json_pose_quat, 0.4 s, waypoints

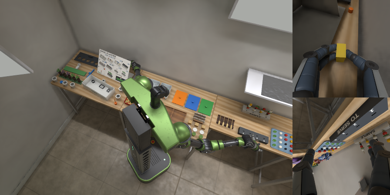R 782 -556 131, 76 3 -64, 15 96 23, 126, tips 0 -75 146, 12 74 147, -12 74 147. L 264 958 39, -49 63 -60, 76 65 5, 14, tips 0 15 144, 12 -17 146, -12 -16 146. Base. Camera -317 -449 1694, 28 45 -85, 84 -54 0
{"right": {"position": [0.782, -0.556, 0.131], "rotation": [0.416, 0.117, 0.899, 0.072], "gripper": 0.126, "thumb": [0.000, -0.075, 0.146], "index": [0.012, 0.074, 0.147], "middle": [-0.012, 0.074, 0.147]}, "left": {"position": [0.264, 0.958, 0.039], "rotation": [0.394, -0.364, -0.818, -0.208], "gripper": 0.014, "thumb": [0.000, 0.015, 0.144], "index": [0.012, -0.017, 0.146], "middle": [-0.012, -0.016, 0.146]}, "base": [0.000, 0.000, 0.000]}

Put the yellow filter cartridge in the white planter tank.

{"left": {"position": [0.262, 0.960, 0.059], "rotation": [0.406, -0.362, -0.814, -0.204], "gripper": 0.000, "thumb": [0.000, -0.002, 0.136], "index": [0.012, 0.000, 0.139], "middle": [-0.012, 0.000, 0.139]}}
